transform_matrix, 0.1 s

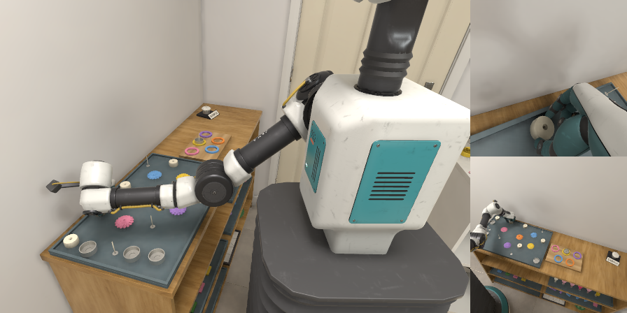R 646 -251 35, 8 0 -100, 41 -91 3, 20, tips 15 22 125, 15 69 125, 7 44 70, -9 40 62, -21 39 56. Base. Camera 234 415 650, -3 -85 -52, -100 1 4
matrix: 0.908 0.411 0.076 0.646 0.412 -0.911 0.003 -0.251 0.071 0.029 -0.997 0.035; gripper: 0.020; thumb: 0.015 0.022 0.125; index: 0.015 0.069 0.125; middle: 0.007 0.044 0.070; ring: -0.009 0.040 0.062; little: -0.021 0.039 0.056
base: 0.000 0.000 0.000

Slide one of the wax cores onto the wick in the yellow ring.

gripper: 0.005; thumb: 0.015 0.028 0.124; index: 0.015 0.063 0.124; middle: 0.007 0.044 0.067; ring: -0.010 0.041 0.060; little: -0.020 0.040 0.055
